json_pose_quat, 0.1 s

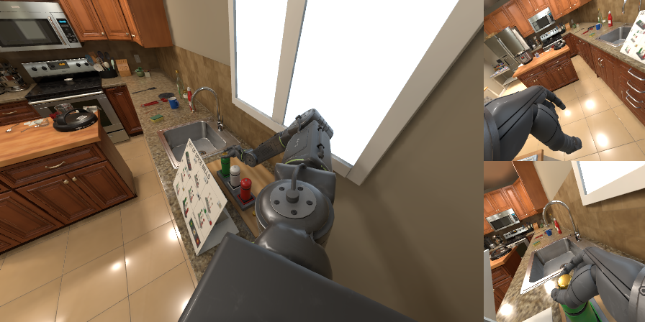R 446 -623 1091, 83 31 -47, 36 -93 1, 15, tips 14 19 104, 14 53 105, 5 40 56, -9 35 48, -19 34 44. L 426 346 1253, -9 -24 -97, -94 34 0, 37, tips 12 -5 104, 13 -73 106, 5 -37 62, -9 -34 55, -18 -33 50. Base. Head -65 42. Camera 87 -77 1620, 32 -68 -67, -91 -42 0
{"right": {"position": [0.446, -0.623, 1.091], "rotation": [0.089, -0.841, -0.159, -0.509], "gripper": 0.015, "thumb": [0.014, 0.019, 0.104], "index": [0.014, 0.053, 0.105], "middle": [0.005, 0.040, 0.056], "ring": [-0.009, 0.035, 0.048], "little": [-0.019, 0.034, 0.044]}, "left": {"position": [0.426, 0.346, 1.253], "rotation": [0.106, 0.570, -0.812, 0.073], "gripper": 0.037, "thumb": [0.012, -0.005, 0.104], "index": [0.013, -0.073, 0.106], "middle": [0.005, -0.037, 0.062], "ring": [-0.009, -0.034, 0.055], "little": [-0.018, -0.033, 0.050]}, "base": [0.000, 0.000, 0.000], "head": [-1.134, 0.727]}

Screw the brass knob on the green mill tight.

{"right": {"position": [0.443, -0.622, 1.088], "rotation": [0.168, -0.809, -0.293, -0.481], "gripper": 0.025, "thumb": [0.013, 0.015, 0.105], "index": [0.012, 0.065, 0.106], "middle": [0.005, 0.038, 0.059], "ring": [-0.009, 0.034, 0.053], "little": [-0.018, 0.033, 0.048]}, "left": {"middle": [0.005, -0.036, 0.062], "ring": [-0.009, -0.034, 0.056]}}
